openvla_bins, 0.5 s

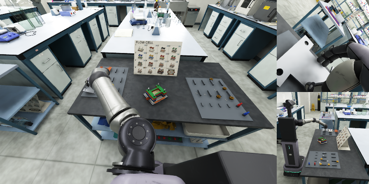R -388 -50 794, -30 61 74, -95 -25 -17, 41, tips 13 12 104, 20 65 105, 5 67 105, -8 35 49. Base. Head -86 49. Camera 602, 0 -66 -75

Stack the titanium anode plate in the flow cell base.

128 118 117 128 128 128 84 128 130 127 128 127 128 128 126 127 128 129 127 128 128 128 128 128
